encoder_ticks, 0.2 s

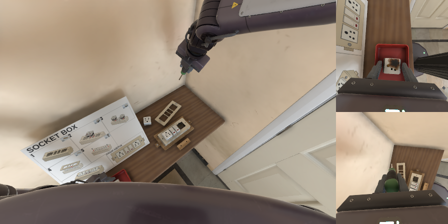R joints 125 12 -133 91 -41 10 -155, 620 -35 368, 43 14 -89, -47 -80 -36, 29. L joints 38 83 -122 120 12 -15 -144, 189 252 40, 27 -36 -89, -81 -59 0, 57. Torso joints 927. Base. Head 4 57. Camera 126 7 775, 55 4 -84, 7 -100 0
3475,2190,538,3080,1581,2164,283,29,2476,2989,663,3412,2183,1876,408,57,927,0,0,2048,2093,2692

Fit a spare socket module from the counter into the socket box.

3475,2191,538,3081,1581,2163,283,0,2480,3006,666,3429,2174,1874,404,57,927,0,0,2048,2093,2692
